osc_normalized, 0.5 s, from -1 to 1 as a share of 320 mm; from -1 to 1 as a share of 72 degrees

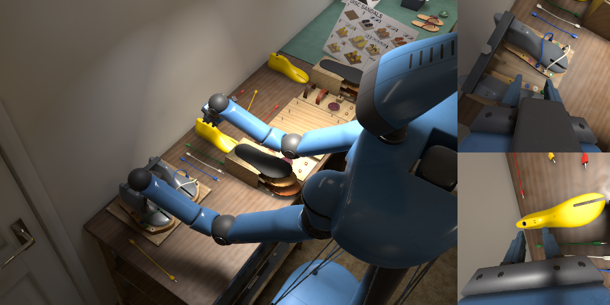R 749 -142 963, 41 -30 -86, -89 4 -45, 36. L 681 249 961, 18 -49 -85, -95 -30 -2, 47. Base. Camera -118 911 2285, 39 -54 -75, -80 -60 0

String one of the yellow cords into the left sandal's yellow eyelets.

[0.074, -0.454, -0.056, -0.318, 0.029, 0.057, 0.11, -0.029, -0.245, 0.014, 0.043, 0.028, 0.116, -0.28, 0.000, 0.000, 0.000]
